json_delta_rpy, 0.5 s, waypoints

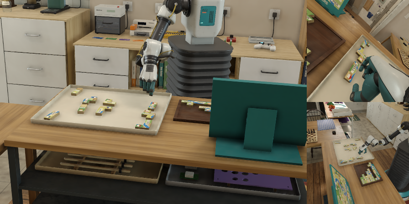R 513 -388 55, 0 1 -100, 95 -30 -1, 23, tips 16 20 106, 17 73 108, 7 44 74, -10 40 66, -21 39 60. Base. Camera 2311 -775 708, -91 20 -35, 20 98 3

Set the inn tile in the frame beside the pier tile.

{"arm": {"position": {"x": -20.8, "y": -75.1, "z": -0.8}, "rotation": {"roll": -0.7, "pitch": 0.1, "yaw": -38.2}, "thumb": {"thumb_x": -0.1, "thumb_y": -0.5, "thumb_z": 0.0}, "index": {"index_x": 0.0, "index_y": -0.1, "index_z": -0.1}, "middle": {"middle_x": 0.0, "middle_y": 0.0, "middle_z": 0.1}, "ring": {"ring_x": 0.0, "ring_y": -0.2, "ring_z": -0.7}, "little": {"little_x": 0.2, "little_y": -0.1, "little_z": 0.0}}, "base": {"forward": 0.0, "left": -0.1, "turn_left": 0.0}}
